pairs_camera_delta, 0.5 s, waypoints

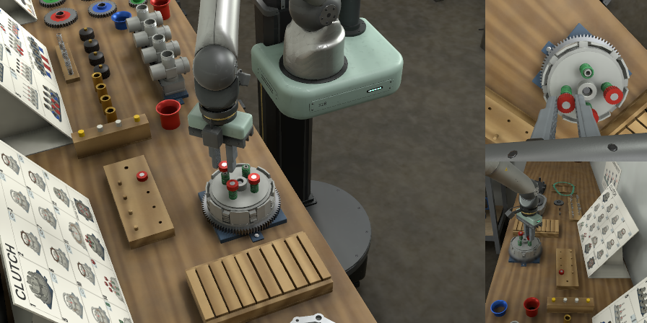R -36 3 1326, 5 73 68, 92 24 -32, 21. Base. Camera 1024, -5 -73 -68

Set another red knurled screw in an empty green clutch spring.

position x=+0 y=+6 z=+7 rotation rx=+1.5 ry=+22.8 rz=+21.3 grip=-21 | base forward=+0 left=+0 turn_left=+0.0
